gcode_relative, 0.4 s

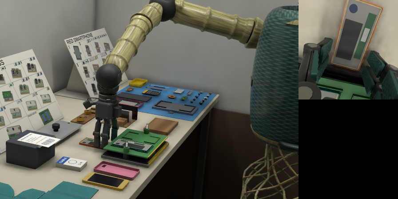R 700 257 828, 0 0 -100, -23 -97 0, 64. Base. Camera 373 1862 1494, 11 -95 -30, -99 -13 7

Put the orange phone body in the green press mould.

G91 G1 X1.0 Y0.3 Z-6.3
